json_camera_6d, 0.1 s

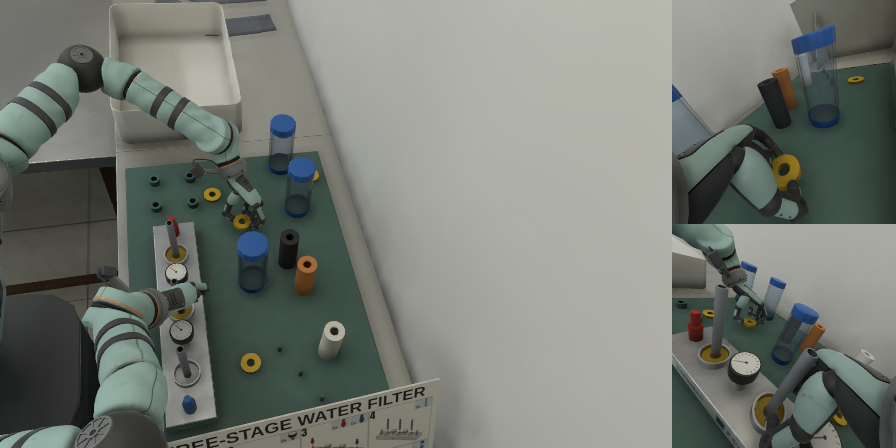R -291 141 952, -28 26 92, 89 -28 35, 33, tips 12 8 91, 13 70 91, 5 37 57. L -209 3 1137, -27 84 48, -93 -35 8, 21, tips 14 -16 91, 14 -61 91, 5 -38 52. Base. Camera 985, 14 -57 -81
{"right": {"position": [-0.291, 0.141, 0.952], "rotation": [-0.355, -0.922, 0.155, 0.892, -0.284, 0.352], "gripper": 0.033, "thumb": [0.012, 0.008, 0.091], "index": [0.013, 0.070, 0.091], "middle": [0.005, 0.037, 0.057]}, "left": {"position": [-0.209, 0.003, 1.137], "rotation": [-0.233, 0.423, -0.875, -0.933, -0.351, 0.079], "gripper": 0.021, "thumb": [0.014, -0.016, 0.091], "index": [0.014, -0.061, 0.091], "middle": [0.005, -0.038, 0.052]}, "base": [0.000, 0.000, 0.000]}

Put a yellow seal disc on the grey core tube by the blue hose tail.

{"right": {"position": [-0.285, 0.111, 0.910], "rotation": [-0.351, -0.923, 0.157, 0.894, -0.280, 0.350], "gripper": 0.032, "thumb": [0.013, 0.009, 0.091], "index": [0.012, 0.071, 0.092], "middle": [0.005, 0.037, 0.061]}, "left": {"position": [-0.208, -0.013, 1.093], "rotation": [-0.197, 0.435, -0.879, -0.946, -0.319, 0.054], "gripper": 0.006, "thumb": [0.013, -0.018, 0.090], "index": [0.014, -0.057, 0.090], "middle": [0.005, -0.038, 0.053]}, "base": [0.000, 0.000, 0.000]}
